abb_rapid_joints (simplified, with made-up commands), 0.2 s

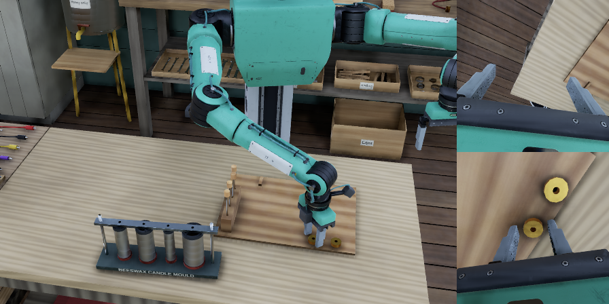R joints 83 4 -102 56 91 -75 -60, 705 12 810, 0 0 -100, 92 38 0, 45. L joints 102 54 -92 91 97 -97 37, 622 357 1048, 0 0 -100, 0 -100 0, 110. Torso joints 600. Camera 1808 -307 1923, -81 6 -59, 8 100 -1
T_ROB_R: MoveAbsJ [83.3,4.3,-102.2,56.0,91.4,-75.5,-60.2], v10, fine, tool0;
T_ROB_R: g_MoveTo 44.5;
T_ROB_L: MoveAbsJ [101.6,54.1,-92.3,91.0,97.0,-96.9,37.2], v10, fine, tool0;
T_ROB_L: g_MoveTo 110.0;
Set_torso [600.1];

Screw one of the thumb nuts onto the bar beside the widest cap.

T_ROB_R: MoveAbsJ [82.8,4.0,-102.2,55.6,91.1,-75.1,-60.4], v40, fine, tool0;
